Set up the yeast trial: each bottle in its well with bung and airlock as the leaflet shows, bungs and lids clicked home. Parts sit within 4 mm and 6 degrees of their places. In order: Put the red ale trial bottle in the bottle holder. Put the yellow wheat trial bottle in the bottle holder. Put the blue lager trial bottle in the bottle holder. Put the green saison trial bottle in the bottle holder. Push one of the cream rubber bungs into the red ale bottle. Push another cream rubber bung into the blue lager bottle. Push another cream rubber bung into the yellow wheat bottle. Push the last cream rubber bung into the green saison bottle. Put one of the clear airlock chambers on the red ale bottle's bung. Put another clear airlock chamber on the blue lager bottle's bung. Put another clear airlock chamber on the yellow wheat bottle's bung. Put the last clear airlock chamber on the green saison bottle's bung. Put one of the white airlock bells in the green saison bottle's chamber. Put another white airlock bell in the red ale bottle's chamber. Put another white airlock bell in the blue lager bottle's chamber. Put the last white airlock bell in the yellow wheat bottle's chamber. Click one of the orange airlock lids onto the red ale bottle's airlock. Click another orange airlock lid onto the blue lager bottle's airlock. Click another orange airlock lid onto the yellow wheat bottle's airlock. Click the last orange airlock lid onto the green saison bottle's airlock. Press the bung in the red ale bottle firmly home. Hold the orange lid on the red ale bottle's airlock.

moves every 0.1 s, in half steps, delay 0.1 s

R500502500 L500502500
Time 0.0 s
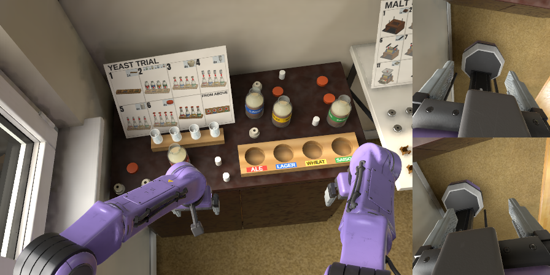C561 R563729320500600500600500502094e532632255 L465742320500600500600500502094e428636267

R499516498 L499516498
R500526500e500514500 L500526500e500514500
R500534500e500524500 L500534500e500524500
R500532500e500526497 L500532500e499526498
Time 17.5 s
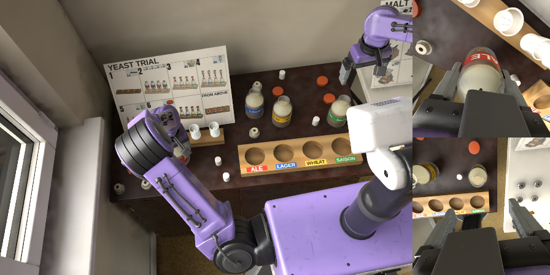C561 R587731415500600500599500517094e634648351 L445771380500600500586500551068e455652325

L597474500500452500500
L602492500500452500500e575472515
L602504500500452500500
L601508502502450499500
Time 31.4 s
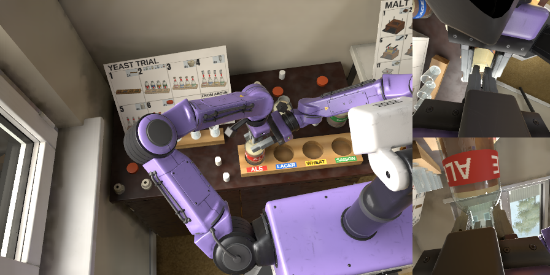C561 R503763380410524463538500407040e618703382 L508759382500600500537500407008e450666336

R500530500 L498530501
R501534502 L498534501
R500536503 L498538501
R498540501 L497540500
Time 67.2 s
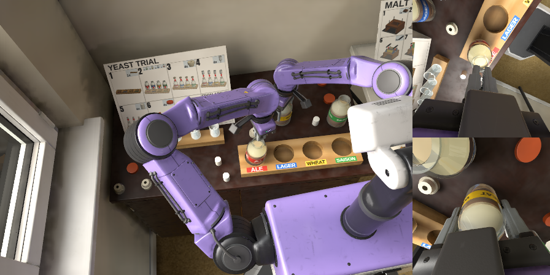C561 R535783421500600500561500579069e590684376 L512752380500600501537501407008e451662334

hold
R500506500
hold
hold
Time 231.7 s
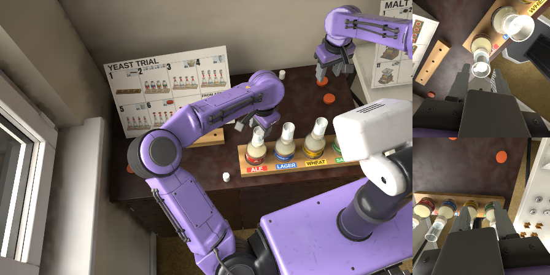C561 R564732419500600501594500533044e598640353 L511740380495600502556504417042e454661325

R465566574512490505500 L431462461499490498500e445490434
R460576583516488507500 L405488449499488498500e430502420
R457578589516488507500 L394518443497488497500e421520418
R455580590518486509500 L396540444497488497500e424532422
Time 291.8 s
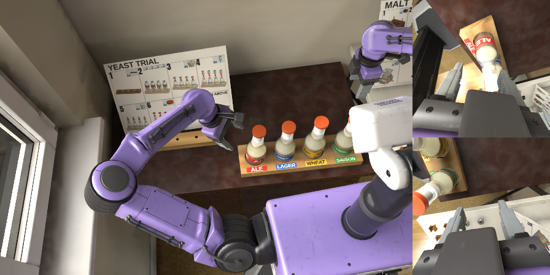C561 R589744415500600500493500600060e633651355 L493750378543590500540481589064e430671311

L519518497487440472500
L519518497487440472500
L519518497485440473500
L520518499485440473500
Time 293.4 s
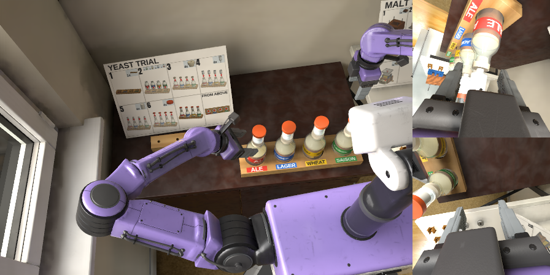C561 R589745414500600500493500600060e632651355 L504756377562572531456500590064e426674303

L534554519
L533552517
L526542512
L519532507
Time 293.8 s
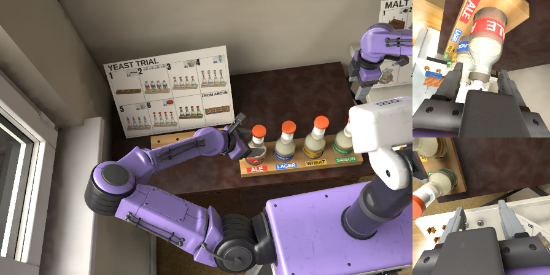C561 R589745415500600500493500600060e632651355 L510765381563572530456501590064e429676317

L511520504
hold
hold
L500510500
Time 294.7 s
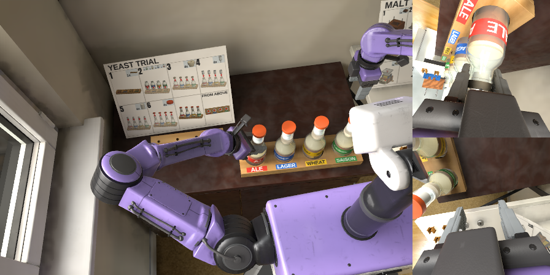C561 R589745414500600500493500600060e633651355 L512767382562572532456498590040e431676319

L499510498496500498500
hold
hold
L497514497493500495500
L496518498494500492500
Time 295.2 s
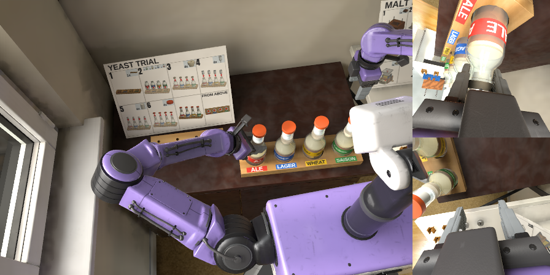C561 R589745415500600500493500600060e633651355 L512767382562572532456498590040e431675320

L493522498492500491500
L490526498490500488500
L490532498487500488500
L487534497485502489500
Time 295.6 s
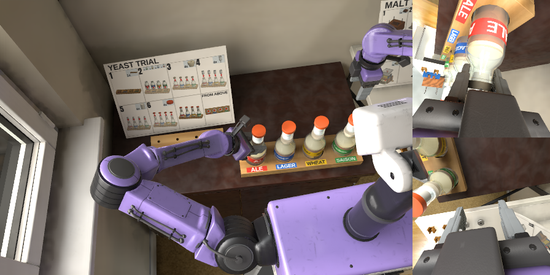C561 R590745414499600501493499600060e633651355 L512767382564569533455499589040e428680317

L487536497485502492500
hold
hold
hold
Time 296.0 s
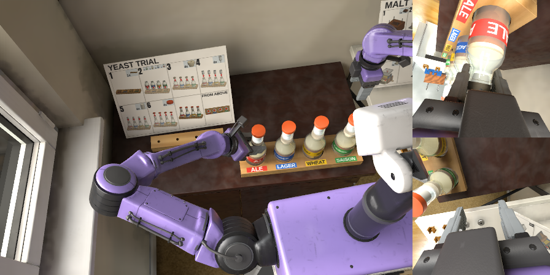C561 R590745414499600501493499600060e633651355 L512767382567567532456500590040e426683316

hold
hold
hold
hold
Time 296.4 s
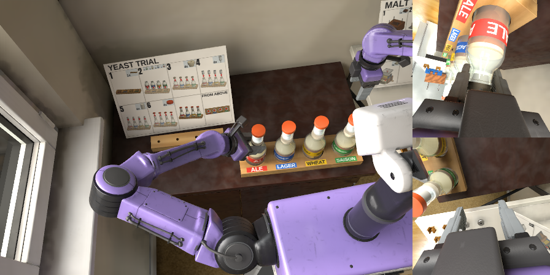C561 R590745414500600501493499600060e632651355 L511767382567567532456501590040e426684315

hold
hold
hold
L490532498
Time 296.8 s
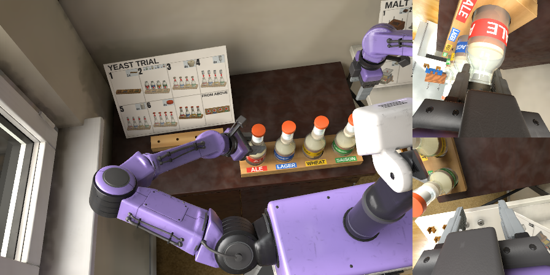C561 R590745414500600501493499600060e632651355 L511767382567567532457501590040e425684315

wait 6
L489532496
hold
hold
hold
L490532498
hold
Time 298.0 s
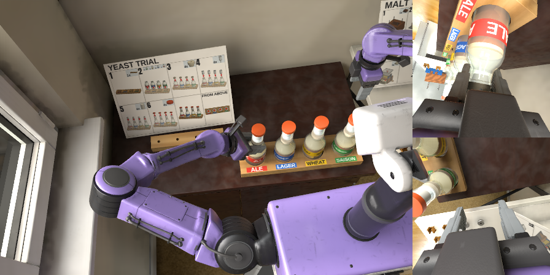C561 R589745414500600501493499600060e633651355 L511767382568567532457501590040e425685315

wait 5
L486536499486498499500
L483538499
hold
hold
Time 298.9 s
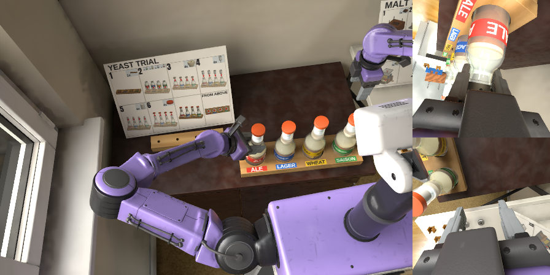C561 R590745414499600501493499600060e633651355 L511767382568566532457501590040e425686315

L484538500
hold
L484538500484498500500
hold
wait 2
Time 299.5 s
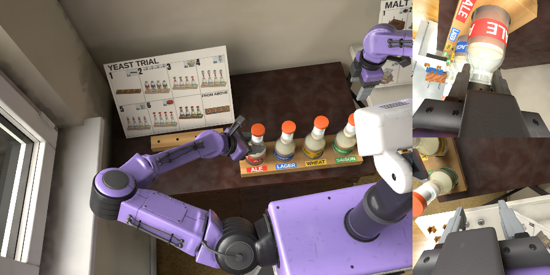C561 R590745414499600501493499600060e633651355 L511767382568566531457502590040e425686315

hold
L484538500
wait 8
L486538502
hold
hold
hold
hold
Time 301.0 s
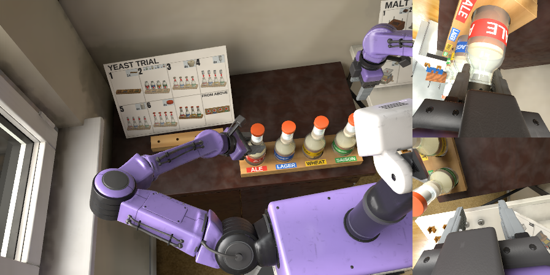C561 R590745414499600501493499600060e633651355 L511767382568566531457502590040e425686315

hold
L486538502
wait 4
L483538501484496500500
hold
L481538503
hold
L483538501486498499500
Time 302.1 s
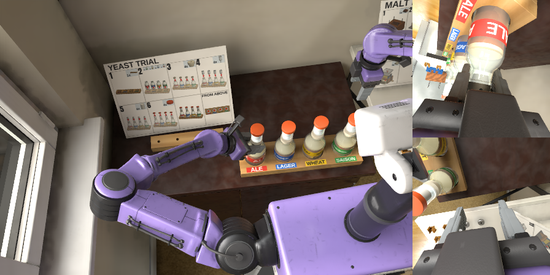C561 R590745414499600501493499600060e633651355 L511767382569566531457503590040e424687314

hold
hold
L483538501484498500500
hold
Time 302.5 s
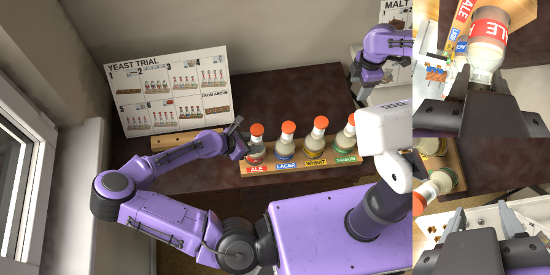C561 R590745414499600501493499600060e633651355 L511767382569566531457503590040e424687314

hold
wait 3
L484538503
hold
hold
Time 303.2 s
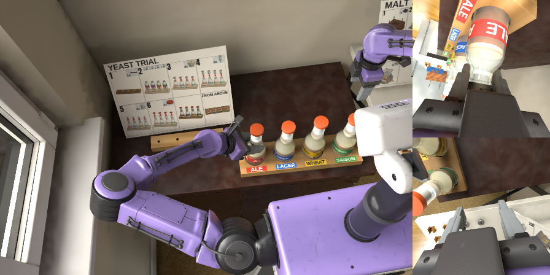C561 R590745414499600501493499600060e633651355 L511767382569566530457503590040e424687314

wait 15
L484538503
hold
L483538504484496500500
hold
hold
hold
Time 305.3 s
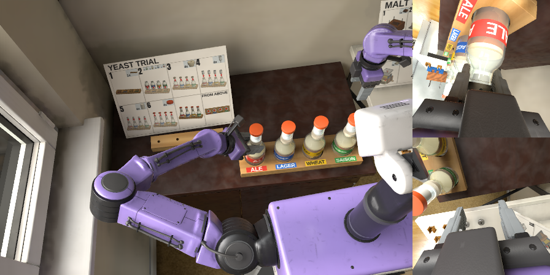C561 R590745414499600501493499600060e633651355 L510767382569566530458503591040e424688314

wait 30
L485538504
hold
hold
hold
hold
hold
hold
hold
hold
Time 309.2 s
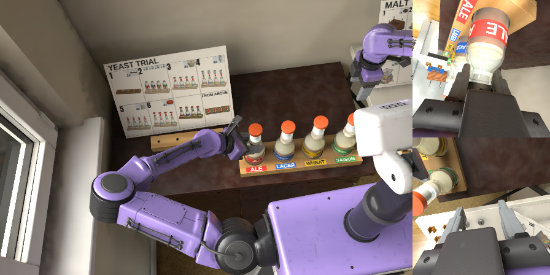C561 R590745414499600501493499600060e633651355 L510768382570565530458503591040e424688314

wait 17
L496524501493498501525
L502512499499500498500
L504510499499500498500e500500500
Re504504502 Le500498500
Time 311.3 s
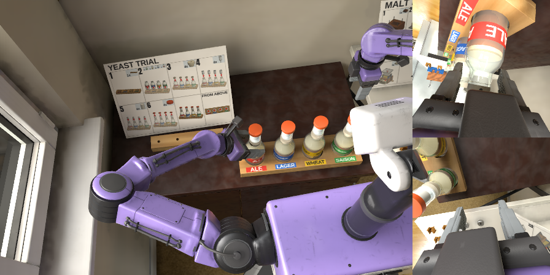C561 R588746415500600500492500600060e632651355 L510768382570565530458503591065e424688313

hold
R505510496
L496504498
L486500496
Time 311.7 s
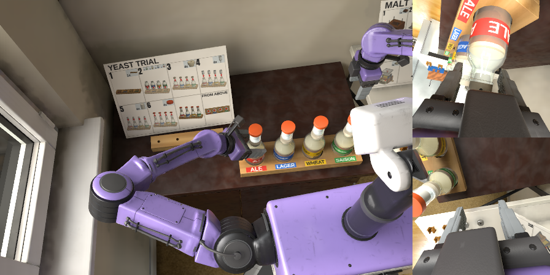C561 R589745414500600500492500600060e633652355 L510767382570565530458504591065e424688313

L475486489
L470476483
L466468481
L466470481e484512435
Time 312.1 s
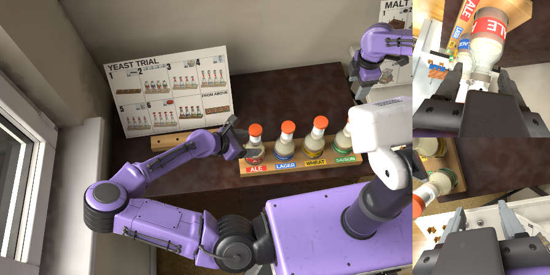C561 R589745414500600500492500600060e633652355 L505761379570565530458504591065e421687304

L473480486e487516448
L481490490e493514467
L491500495e496508483
R500512500
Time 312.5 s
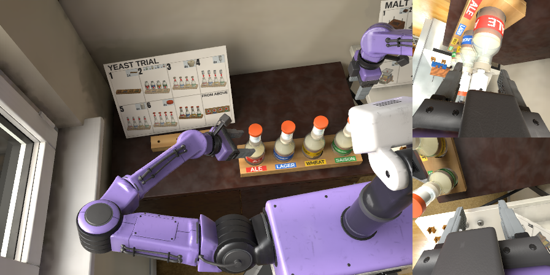C561 R589745414500600500492500600060e633651355 L501757377570565530458504591065e420690296

hold
hold
hold
L500500500
L500486500
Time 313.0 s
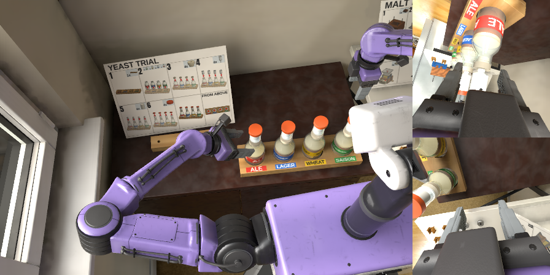C561 R589745414500600500493500600060e633651355 L501757377570565530458504591065e420690296

L500462500
L502442499500502503500
L503430497499508508500
L506432498499516517500e515448508
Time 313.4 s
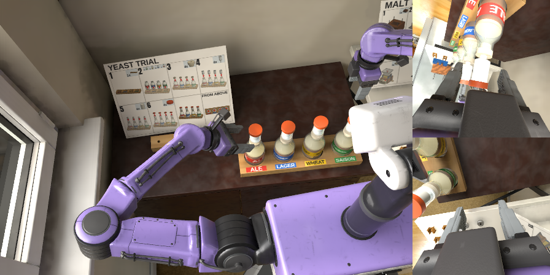C561 R589745414500600500492500600060e633651355 L501747377569566529458503591065e420689294

L513450503496528527500e529422541
L522472508494536536460e545404569
L530490511492542540460
L534498516495542541466
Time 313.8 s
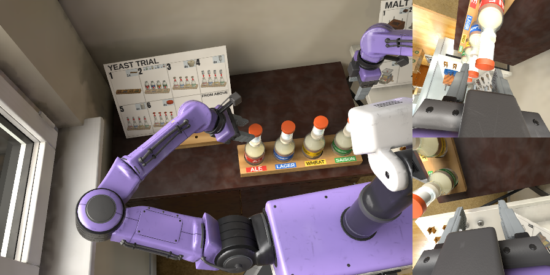C561 R589745414500600500492500600060e633652355 L504737378558581513479499598025e427671304

L537502516496538535500
L536506514498532528500
L526516509499518517500
L514526507499508508500
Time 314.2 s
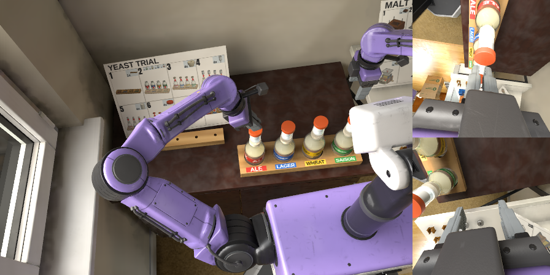C561 R589746415500600500493500600060e633652355 L511736381542591501500500600009e439660317

L503534503
L498534501
L499534498
L500532500
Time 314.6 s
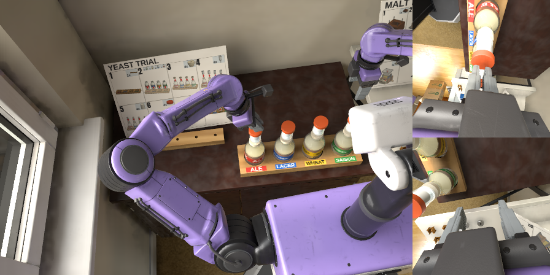C561 R589745414500600500493500600060e633652355 L511740381542591500500500600009e441660319

L500526500
hold
hold
hold
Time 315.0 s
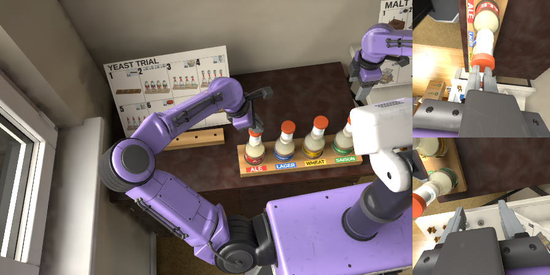C561 R589745414500600501493499600060e633652355 L511741381542591501500499600009e441660320

L500506500e494506500
L500490500499500498540e494502492
L496462501500500500540e493494480
L489438499500500500537
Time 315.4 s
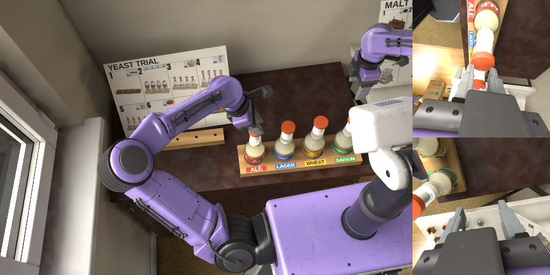C561 R589746415500600500493500600060e633652355 L511739381542591500500500600042e440661319

L483424499
L480424498
L482442500
L486462502
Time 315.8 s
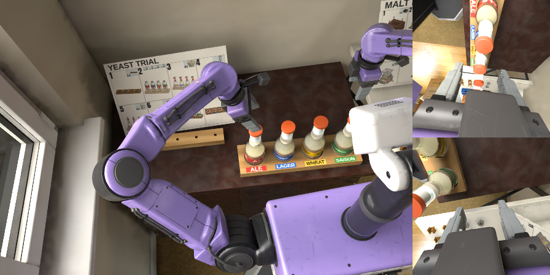C561 R589745414500600500493500600060e633652355 L508724381542591500500500600064e439658313

L493484501
hold
hold
hold
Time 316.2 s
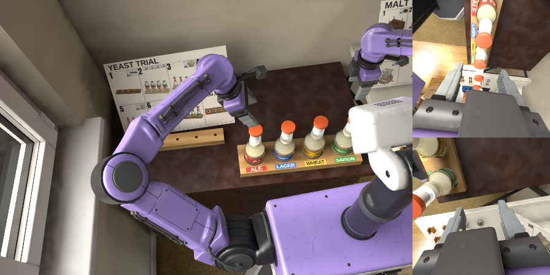C561 R589746414500600500493500600060e633652355 L506719381542591500500500600064e440657311

hold
hold
hold
hold
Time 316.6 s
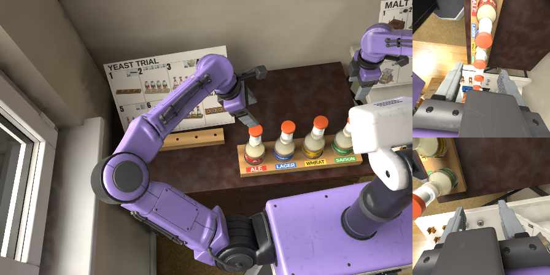C561 R589746414500600500493500600060e633652355 L506719381542591500500500600064e440657311

hold
hold
hold
hold
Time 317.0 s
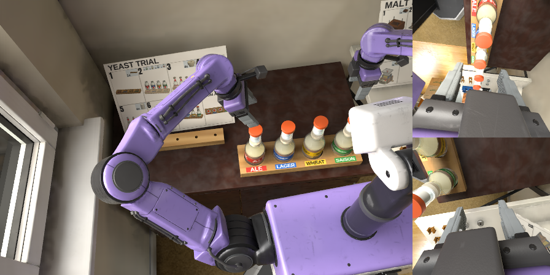C561 R589746414500600500493500600060e633652355 L506719381542591500500500600064e440657311

done
